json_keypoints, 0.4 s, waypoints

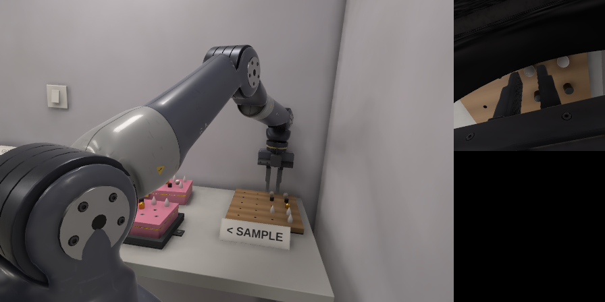R 709 34 909, 0 0 -100, 40 -92 0, 21. Base. Camera -51 -260 1174, 83 52 -19, 54 -84 6
{"arm": {"points": [708.1, 33.6, 1028.7, 700.4, 53.1, 908.8, 717.0, 15.1, 908.7]}, "base": [0.0, 0.0, 0.000]}

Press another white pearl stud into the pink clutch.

{"arm": {"points": [708.4, 34.2, 1010.6, 700.8, 53.7, 890.6, 717.3, 15.6, 890.5]}, "base": [0.2, 0.0, 0.000]}
